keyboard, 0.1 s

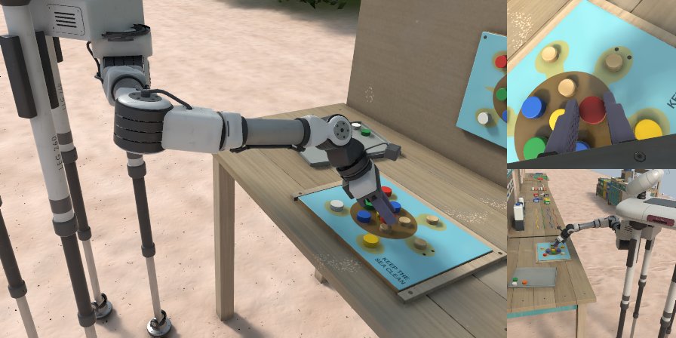R 303 511 737, 63 77 -12, -20 0 -98, 29. Base. Camera 570, 1 49 87, 100 -3 0

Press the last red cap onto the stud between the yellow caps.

> x29
